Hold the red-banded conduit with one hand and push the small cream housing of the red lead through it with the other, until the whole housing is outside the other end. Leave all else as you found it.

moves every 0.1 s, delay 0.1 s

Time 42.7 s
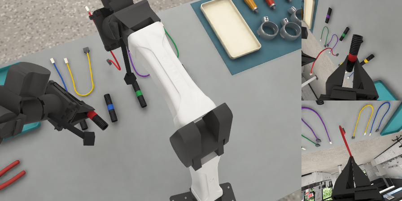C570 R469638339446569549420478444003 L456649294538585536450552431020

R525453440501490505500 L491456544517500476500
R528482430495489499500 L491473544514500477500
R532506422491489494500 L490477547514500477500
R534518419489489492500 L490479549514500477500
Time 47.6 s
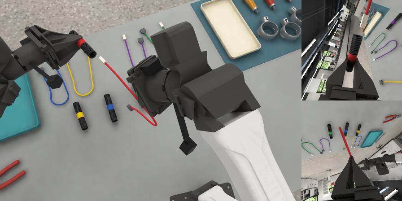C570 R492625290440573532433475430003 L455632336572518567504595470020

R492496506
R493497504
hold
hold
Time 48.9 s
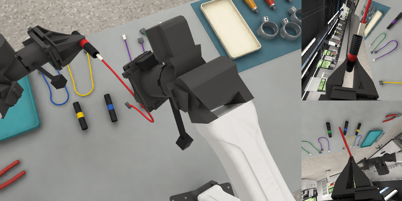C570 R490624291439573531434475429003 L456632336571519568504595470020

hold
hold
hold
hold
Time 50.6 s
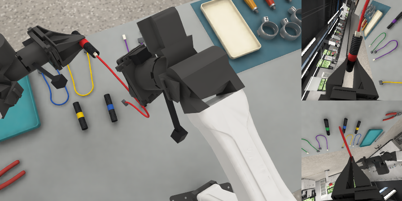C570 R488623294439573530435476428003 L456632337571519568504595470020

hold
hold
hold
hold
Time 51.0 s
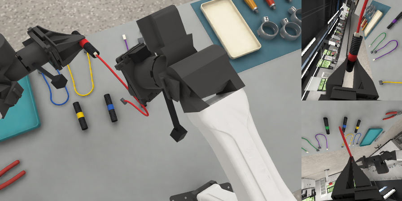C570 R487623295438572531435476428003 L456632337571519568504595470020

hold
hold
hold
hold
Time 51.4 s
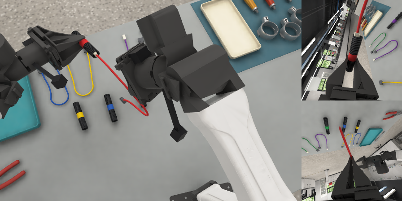C570 R487623295438572531435476428003 L456632337571519568504595470020

hold
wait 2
R492498506500499500500
R486500514499498500500
R477503527499497499500
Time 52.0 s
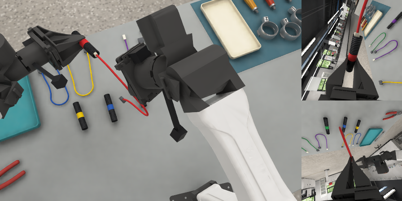C570 R487623295438572531435476428003 L456632337571519568504595470020

R467507539498496499500
R458510548
R452510552500495500500
R452506550503495501500
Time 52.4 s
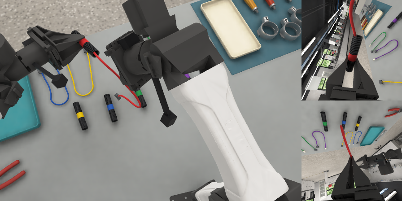C570 R481624303439574528436475427003 L456632337570519569504595470020

R458501542505496503500
R470497529
R482494516
hold
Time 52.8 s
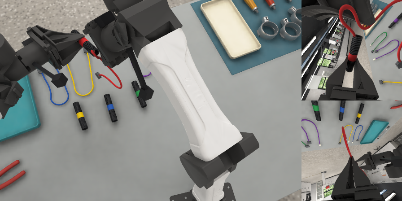C570 R469627317438573527438475425003 L456632337570518569505595470020

hold
hold
R493496502
hold
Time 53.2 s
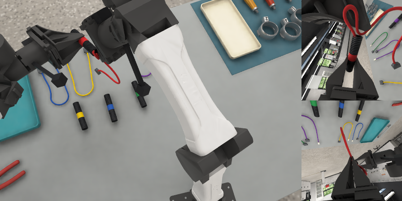C570 R468626318437573528439475425003 L456632337570518569505595470020

hold
hold
hold
hold
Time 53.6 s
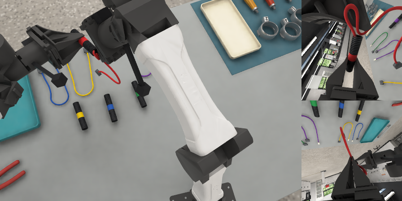C570 R468626318437573528439475425003 L456632337570518569505595470020

hold
hold
hold
hold
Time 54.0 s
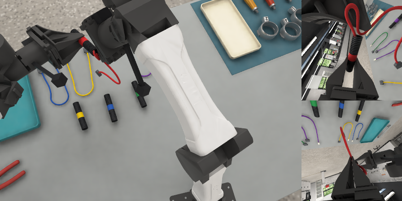C570 R468626318437573527439475425003 L456632337570518569505595470020

hold
hold
hold
hold
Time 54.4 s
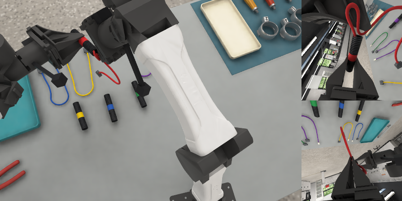C570 R468626318437573528439475425003 L456632337570518569505595470020

hold
hold
hold
R496498498501499501500
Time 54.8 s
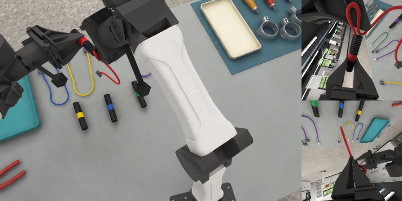C570 R468626318437573528439475425003 L456632337570518569505595470020

R499499495501499500500
R503499493500500500500
R507500492
R509496491501501500500
R510490490
R511486489504501502500
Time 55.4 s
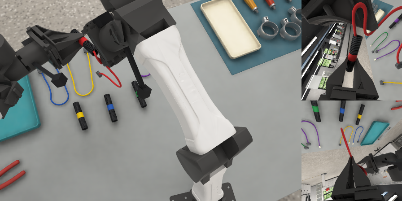C570 R470630316439575525438474426003 L456632337570518569505595470020

R512486488
R514487487503501502500
R515488486
R516489485502501501500
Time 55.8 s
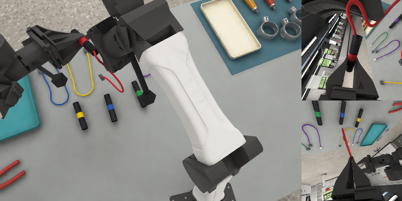C570 R472628313439575525437474426003 L456632337570518569505595470020

R518490484
R517490484
R516492485502501501500
R513493489
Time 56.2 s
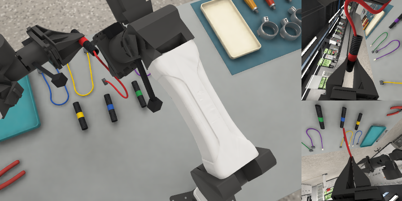C570 R477627308440576525437474427003 L456632337570518569505595470020

hold
hold
R504496499
hold
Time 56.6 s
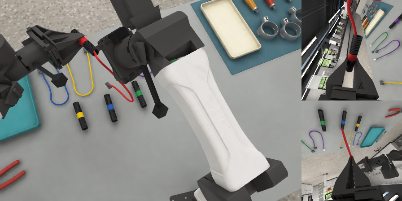C570 R479626306440576526436474428003 L456632337570518569505595470020

hold
hold
hold
hold
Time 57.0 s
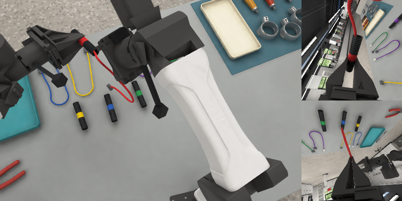C570 R479627306440576525436474428003 L456632337570518569505595470020

hold
hold
hold
hold
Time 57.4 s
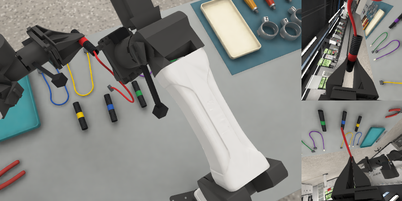C570 R479627306440576525436474428003 L456632337570518569505595470020

hold
hold
hold
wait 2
R506494496503501502500
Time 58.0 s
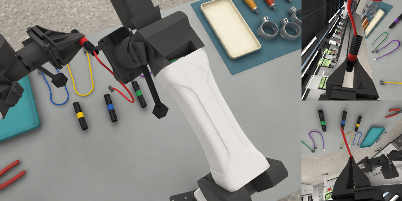C570 R479627306440576526436474428003 L456632337570518569505595470020

R509493493
R512492489
R514489488504502502500
R515488487
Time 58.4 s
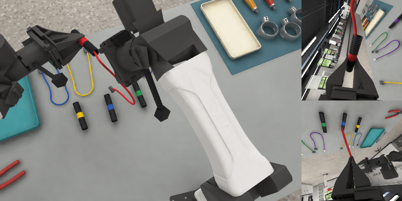C570 R480626304440576526436474428003 L456632337570518569505595470020

R515489487504502502500
R514491488504502502500
R513493490
hold
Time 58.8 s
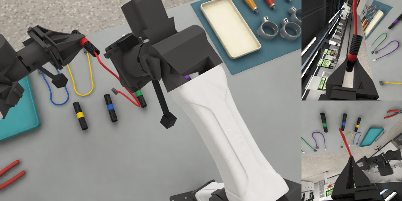C570 R483624300439574529436475428003 L457632337571518568505595470020

hold
hold
R505500497
hold
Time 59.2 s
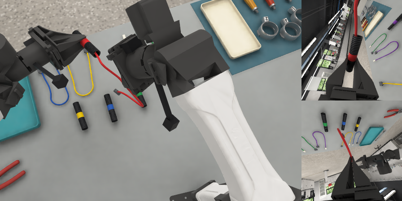C570 R484623300439573530436476428003 L457632337571518568505595470020

hold
hold
hold
hold
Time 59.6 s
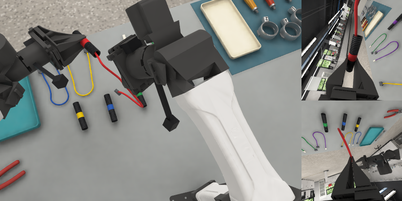C570 R484623300439573530435475428003 L457632337571518568505595470020

hold
hold
hold
hold
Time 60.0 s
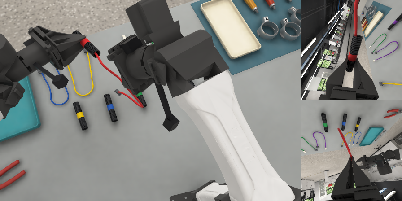C570 R484623300439573530435475428003 L457632337571518568505595470020

hold
hold
hold
hold
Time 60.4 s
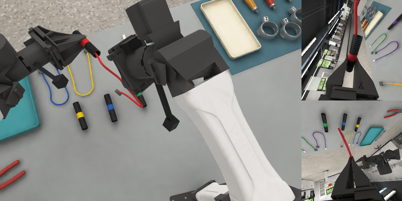C570 R484623300439573530435475428003 L457632337571518568505595470020

hold
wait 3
R503502501504500502500
R501506505507498505500
R500511510511498508500
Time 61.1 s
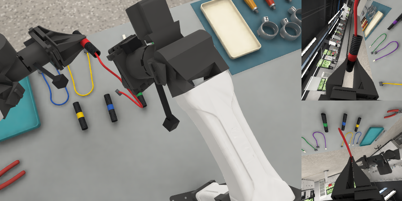C570 R484623300439573530435476428003 L457632337571518568505595470020

R499513515515497510500
R496513519518496512500
R493511522521495514500
R491509524522495514500
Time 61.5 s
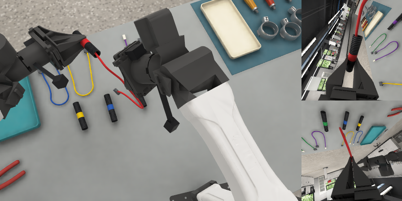C570 R485631302434567535437478425003 L457632337571518568505595470020

R491508524523495515500
R491507524523495514500
R492507524523496514500
R494505522522496513500
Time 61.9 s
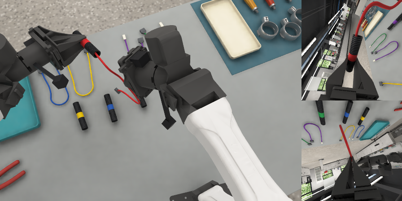C570 R483637307427554542442483421003 L457632337571518568505595470020

R495502520520496512500
hold
R498493511
R499490507
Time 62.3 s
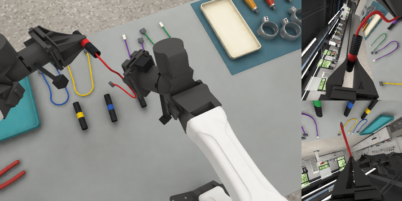C570 R482640311422541547445488418003 L457632337571518568504595470020

hold
hold
hold
hold
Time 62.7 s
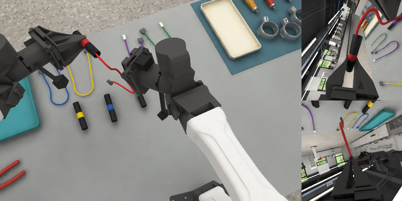C570 R481638313420537548446490417003 L457632337571518568504595470020

hold
hold
hold
hold
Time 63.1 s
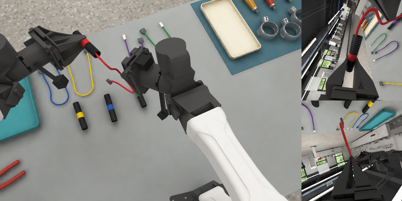C570 R481638313420537548446490416003 L457632337571518568504595470020

hold
hold
hold
hold
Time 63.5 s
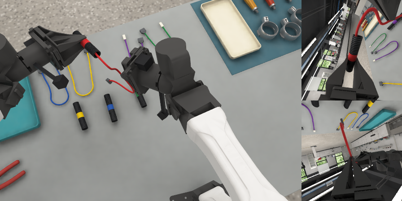C570 R481638313420537548446490416003 L457632337571518568504595470020

hold
hold
hold
hold
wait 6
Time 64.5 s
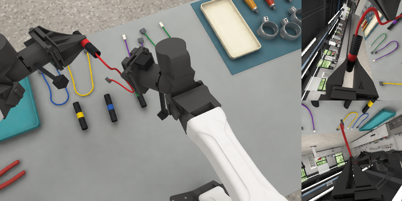C570 R481638313420537548446490416003 L457632337571518568504595470020

hold
hold
hold
hold
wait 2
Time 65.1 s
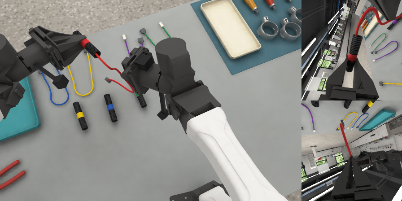C570 R481638313420537548446491416003 L457632337571518568504595470020

hold
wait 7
R506500497503500500500
R509499494503501501500
R512498490504501501500
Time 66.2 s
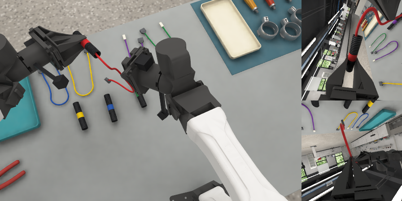C570 R481638313420537548446491416003 L457632337571518568504595470020

R515497487505502501500
R516495486505502501500
R516495486505502501500
R515496488505502501500
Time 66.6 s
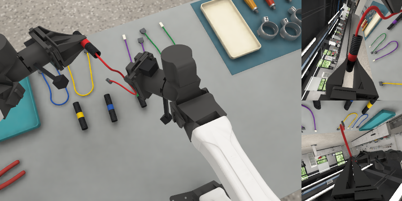C570 R483638310420535549445492417003 L457632337571518568504595470020

R514499490504502501500
R511502492
R508504495502501500500
hold
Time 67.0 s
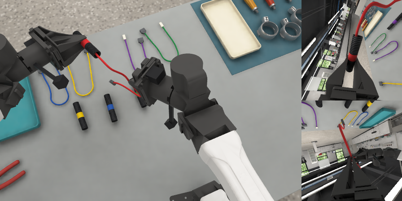C570 R487635306421531552443495418003 L457632337571518568504595470020

hold
hold
hold
hold
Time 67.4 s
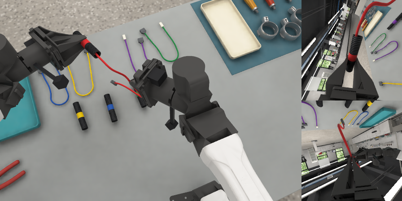C570 R487635306421530553443495418003 L457632337571518568504595470020

hold
hold
hold
hold
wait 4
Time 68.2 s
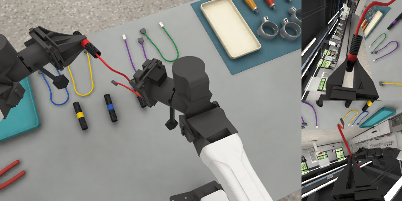C570 R487635306421530553443495418003 L457632337571518568504595470020

hold
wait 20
R502504504
R499503509499500499500
R498508513497500498500
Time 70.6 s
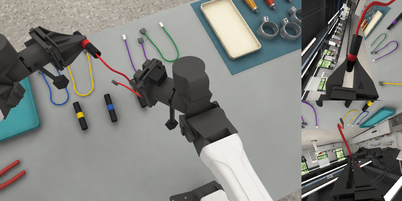C570 R487635306421530553443495418003 L457633337571518568504595470020

R496513516495500497500
R496514516495500497500
R497512513495500498500
R499508509497500498500
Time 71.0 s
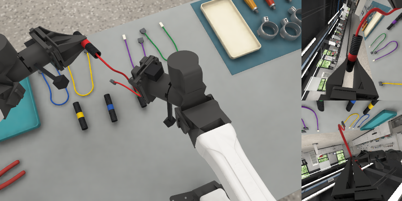C570 R486639310421535551443492418003 L457633337571518568504595470020

R500503507
hold
hold
hold
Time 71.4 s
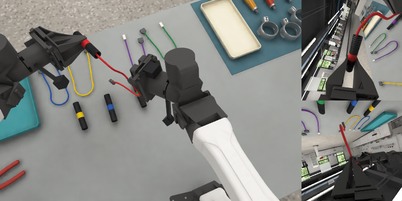C570 R485641311421536550443491418003 L457633337571518568504595470020

hold
hold
hold
hold
